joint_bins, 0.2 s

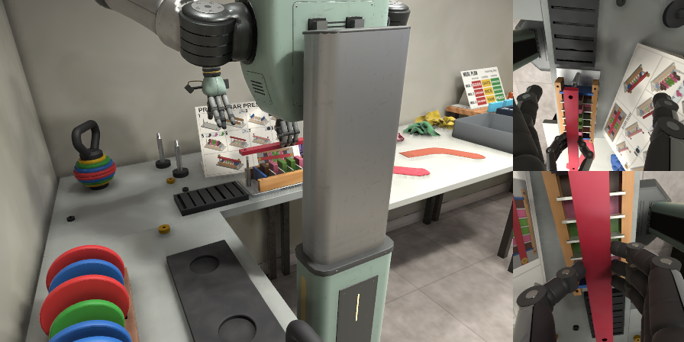R joints 105 26 -122 124 -61 2 4, 386 -116 159, -7 0 -100, -100 1 7, 25, tips 0 -23 144, 23 20 146, 0 20 146, -23 20 146. L joints 114 30 -112 120 -70 12 -2, 445 117 261, 0 -1 -100, 100 0 0, 126, tips 0 76 145, 23 -102 130, 0 -74 147, -23 -102 130. Torso joints 903. Base. Camera -649 457 548, 84 -37 -39, -42 -91 -4

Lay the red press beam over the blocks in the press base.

127 128 127 130 128 125 127 22 128 128 128 128 128 128 128 128 128 128 128 128 128 128 128 128 128 128 128 255 128 128 128 128 128 128 128 128 128 128 128 128 128 128 128 128
